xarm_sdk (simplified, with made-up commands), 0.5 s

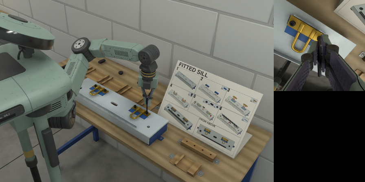R 603 -128 142, 2 2 -100, 63 -78 0, 5. Base. Camera -156 -898 976, 54 60 -59, 75 -67 1
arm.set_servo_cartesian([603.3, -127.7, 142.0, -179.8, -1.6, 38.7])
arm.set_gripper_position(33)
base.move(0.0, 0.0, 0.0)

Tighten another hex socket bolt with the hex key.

arm.set_servo_cartesian([603.9, -132.3, 141.8, -180.1, -1.4, -28.2])
arm.set_gripper_position(0)
base.move(-0.1, 0.1, 0.0)
